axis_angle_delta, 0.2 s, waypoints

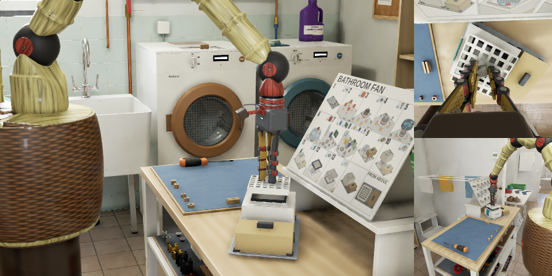R 414 -561 153, 0 1 -100, -34 -94 -1, 20. Base. Camera -640 -1631 616, 60 76 -24, 78 -62 0

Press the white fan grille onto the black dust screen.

position: 0.0 -0.2 -1.3; rotation: -0.97 -0.17 -0.18 0.6; gripper: 1.0
base: 0.0 0.0 0.0
